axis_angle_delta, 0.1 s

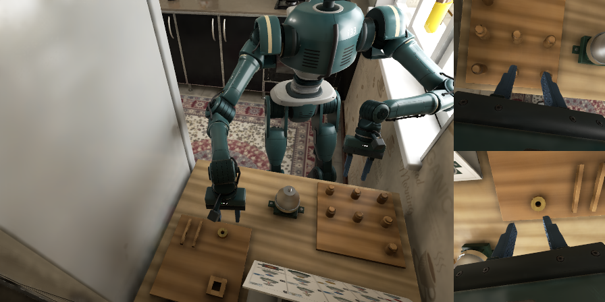R 587 -405 95, 7 1 -100, -16 -99 -2, 46. L 490 16 125, 44 -19 -88, -40 -91 -1, 43. Base. Camera 987 -394 820, -68 0 -73, 6 100 -6

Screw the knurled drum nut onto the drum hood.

right position: 1.0 -2.0 -1.4; rotation: -0.17 0.70 -0.69 4.3
left position: 0.0 0.0 0.0
base: 0.0 0.0 0.0
